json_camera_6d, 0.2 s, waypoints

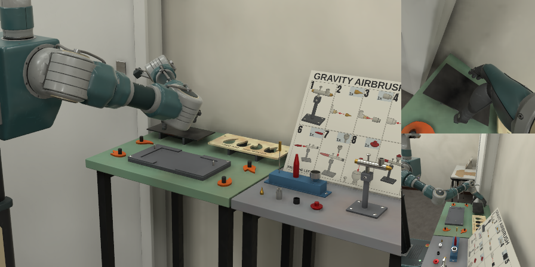R -76 -35 2163, 0 95 30, 57 -25 78, 96, tips 15 -19 119, 21 106 124, 4 102 125, -12 104 121, -28 111 98. Base. Camera 683, 0 -95 -31
{"arm": {"position": [-0.076, -0.035, 2.163], "rotation": [-0.818, -0.173, 0.548, 0.575, -0.248, 0.780], "gripper": 0.096, "thumb": [0.015, -0.019, 0.119], "index": [0.021, 0.106, 0.124], "middle": [0.004, 0.102, 0.125], "ring": [-0.012, 0.104, 0.121], "little": [-0.028, 0.111, 0.098]}, "base": [0.000, 0.000, 0.000]}

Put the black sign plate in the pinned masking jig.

{"arm": {"position": [-0.071, -0.020, 2.166], "rotation": [-0.818, -0.175, 0.548, 0.575, -0.254, 0.778], "gripper": 0.096, "thumb": [0.015, -0.020, 0.119], "index": [0.021, 0.106, 0.124], "middle": [0.004, 0.103, 0.125], "ring": [-0.013, 0.104, 0.121], "little": [-0.028, 0.111, 0.098]}, "base": [0.000, 0.000, 0.000]}
